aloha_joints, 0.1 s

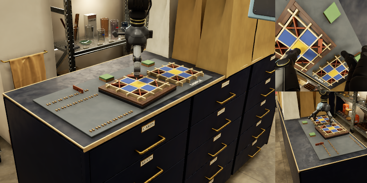R joints -26 67 -30 102 65 26 -2, 713 10 104, 6 -6 -100, 68 -72 9, 136, tips 0 -81 177, 30 124 157, 0 78 178, -30 125 157. Torso joints 863. Base. Camera -117 997 574, 58 -70 -42, -76 -65 2
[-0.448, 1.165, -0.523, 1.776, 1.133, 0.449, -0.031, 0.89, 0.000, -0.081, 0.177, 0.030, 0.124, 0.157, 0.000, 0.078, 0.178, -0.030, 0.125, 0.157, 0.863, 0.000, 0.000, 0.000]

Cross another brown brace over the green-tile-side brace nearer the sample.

[-0.448, 1.165, -0.523, 1.776, 1.133, 0.449, -0.031, 0.79, 0.000, -0.074, 0.177, 0.030, 0.125, 0.157, 0.000, 0.068, 0.178, -0.030, 0.125, 0.157, 0.863, 0.000, 0.000, 0.000]
